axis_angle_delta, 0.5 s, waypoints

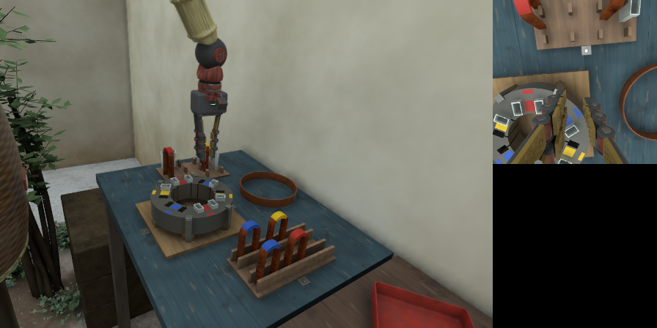R 641 41 152, 0 -1 -100, 100 -4 0, 24. Base. Camera 245 -685 509, 55 72 -42, 82 -56 10

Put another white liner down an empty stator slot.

position: 7.4 18.4 -0.2; rotation: 0.22 0.00 -0.97 2.3
base: 0.0 0.0 0.0
